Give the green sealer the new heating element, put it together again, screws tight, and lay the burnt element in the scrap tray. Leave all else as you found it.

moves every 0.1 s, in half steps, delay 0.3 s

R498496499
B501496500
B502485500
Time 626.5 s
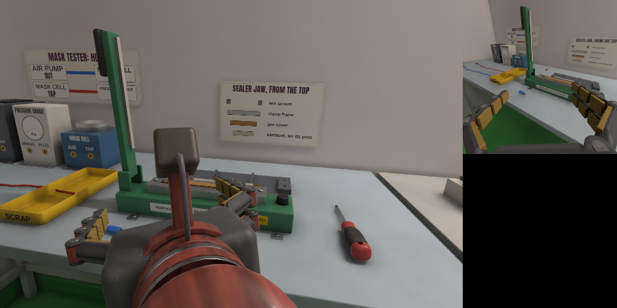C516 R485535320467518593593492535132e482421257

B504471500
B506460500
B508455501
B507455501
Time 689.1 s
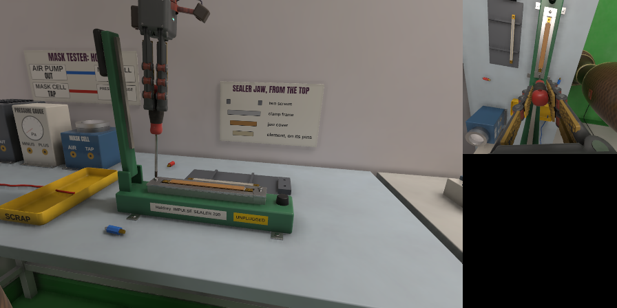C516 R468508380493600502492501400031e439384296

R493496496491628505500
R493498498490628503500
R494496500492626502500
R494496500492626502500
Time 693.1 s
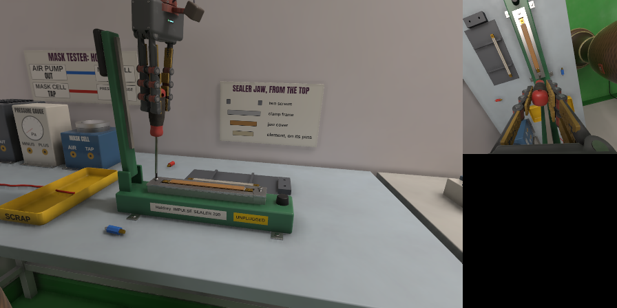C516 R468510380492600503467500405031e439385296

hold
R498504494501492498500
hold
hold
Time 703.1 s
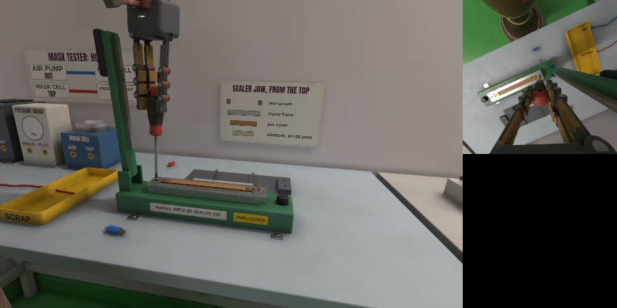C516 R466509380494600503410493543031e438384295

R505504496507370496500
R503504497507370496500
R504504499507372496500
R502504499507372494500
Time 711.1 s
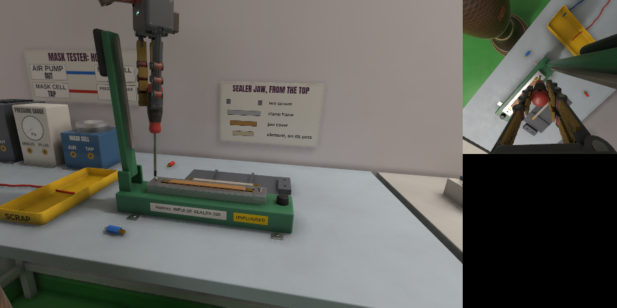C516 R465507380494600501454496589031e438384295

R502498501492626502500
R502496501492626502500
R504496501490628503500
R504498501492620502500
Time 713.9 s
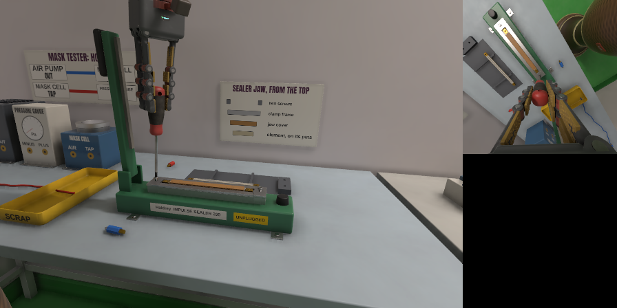C516 R468509380493600503438498422031e439384295

R502504499505426496500
R499504496501468498500
hold
hold
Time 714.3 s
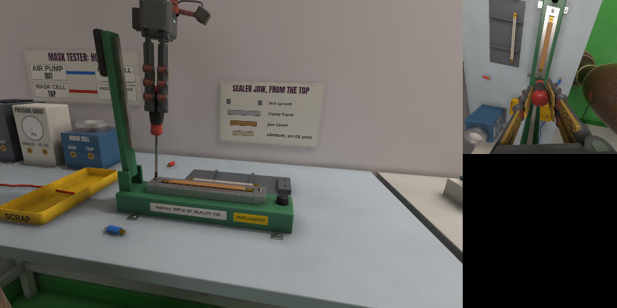C516 R468509381492600502512503401031e439385297

R501490496
R501476496500502500500
R503468495500516500500
R508468493498534501500
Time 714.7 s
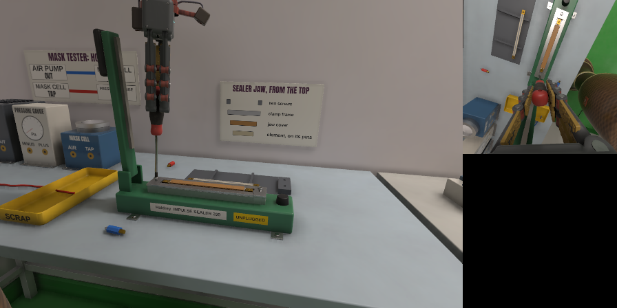C516 R468509381493600502518504402031e439385297

R524474491500560500500
R543476491502584501500
R557484489505596503500
R567490488506600505500
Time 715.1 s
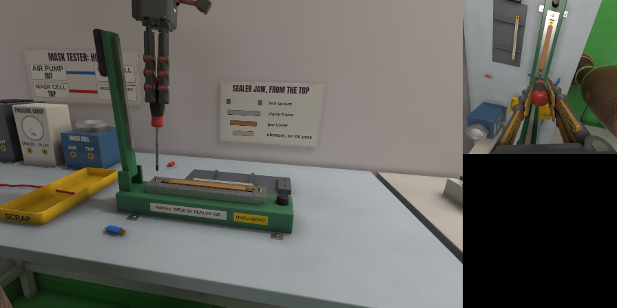C516 R469504380493600503502503400031e439384294

R574496488506600507500
R577500492507600508500
R577504492507598510500
R577508492508598512500
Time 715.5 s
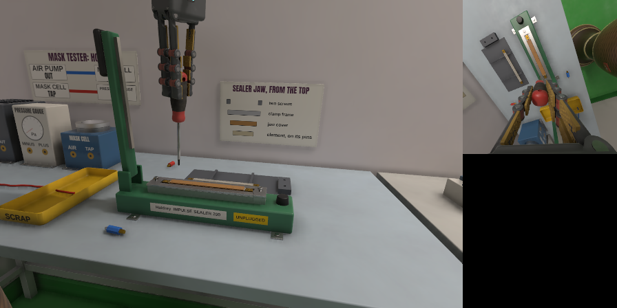C516 R482502378495599510439505421031e440383290

R578510489508598514500
R578512489508598514500
R578514489509596516500
R578518489510596520500
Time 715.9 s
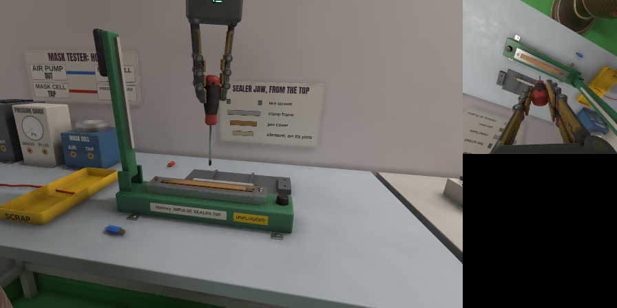C516 R498503377497598518402501479031e445384290

R578518489513596521500
R578520487513596523500
R576522488513596523500
R575524486512596528500
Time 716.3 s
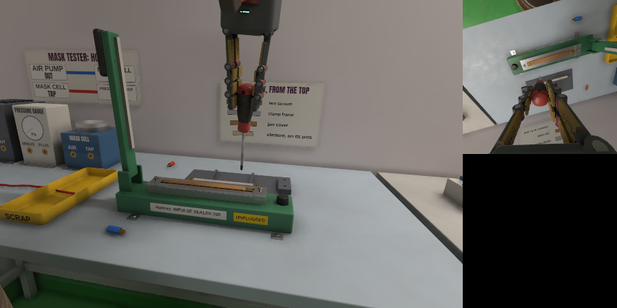C516 R514507375499597526412487546031e452386292

R575524486513596530500
R575526486515594531500
R573528485516594533500
R571528485517594535500
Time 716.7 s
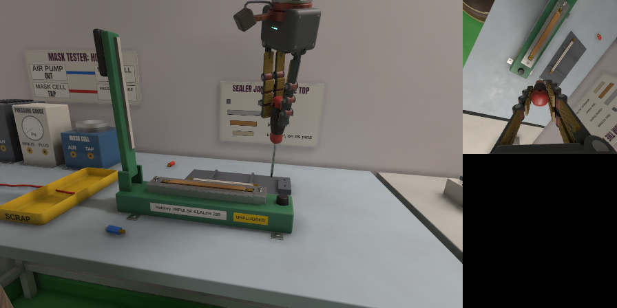C516 R530513373502594534464469588031e461389293

R568528484517594537500
R566530482518592539500
R564530483518592540500
R559530482519588542500
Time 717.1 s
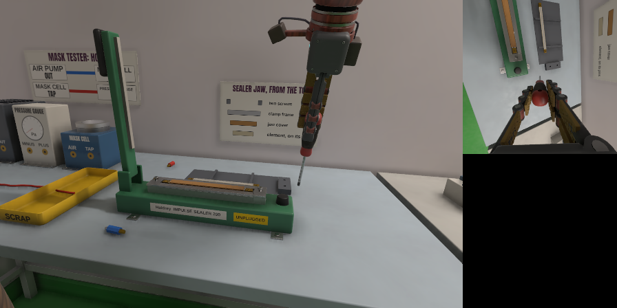C516 R546519371505591541534460585031e471393294

R551528483518582540500
R544526485518576539500
R533520486515566535500
R523518487512556532500
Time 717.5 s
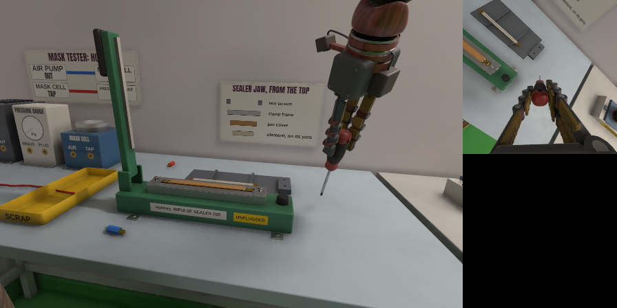C516 R559527368507587549587470540031e481399295

R513516488510546526500
R506520484506536521500
R498524473503520511500
R494530464501508504500
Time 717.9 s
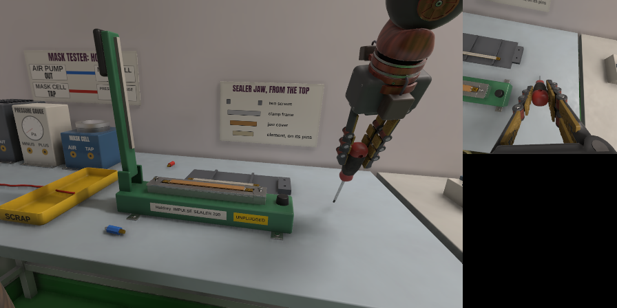C516 R566532365509584553600492496031e488403294

R491540455
R489550449
R490558453
R489562457
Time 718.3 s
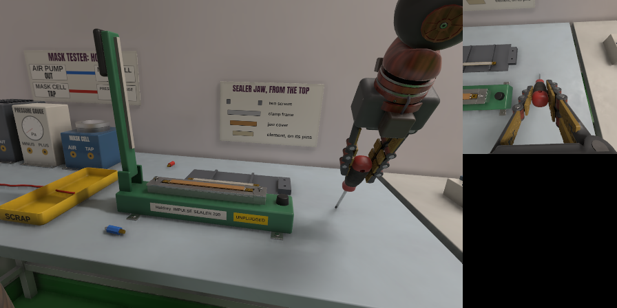C516 R566537360510583555598500482031e490405292

R490564461
R492562467
R493560475
R492554481
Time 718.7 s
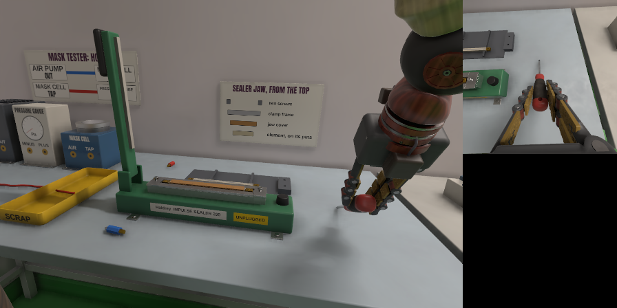C516 R564549351510583555598500482031e494410290

R495540489
R496528493
R497514497
hold
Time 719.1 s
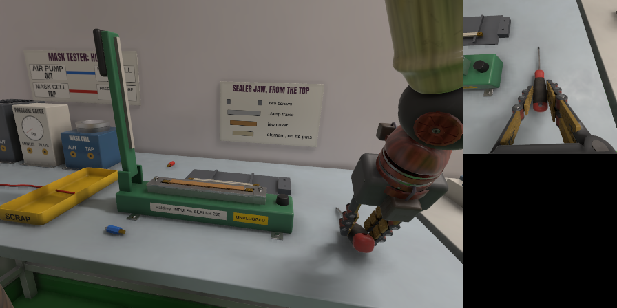C516 R563561347510583555598500482032e499417289

hold
R498500499498500501514
hold
hold
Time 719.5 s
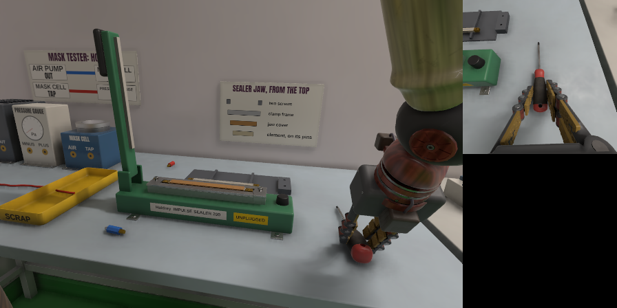C516 R563564346510583555598500482031e500420289

hold
hold
R498498499
hold
hold
